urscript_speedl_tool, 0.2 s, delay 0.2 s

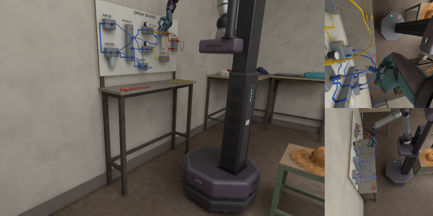R -26 -210 1531, -80 55 -22, 58 81 -9, 0, tips 18 36 106, 19 53 108, 6 43 69, -10 41 61, -21 40 56. Base. Camera 996, 0 25 97, 100 -2 0

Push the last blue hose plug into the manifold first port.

speedl(in_tool([-0.040, -0.103, 0.191, -0.09, -0.16, -0.62]), a=5)
rq_move(255)
set_thumb([0.000, 0.000, 0.000])
set_index([0.000, 0.000, 0.000])
set_middle([0.000, 0.000, 0.000])
set_ring([0.000, 0.000, 0.000])
set_little([0.000, 0.000, 0.000])
set_base([0.000, 0.000, 0.00])
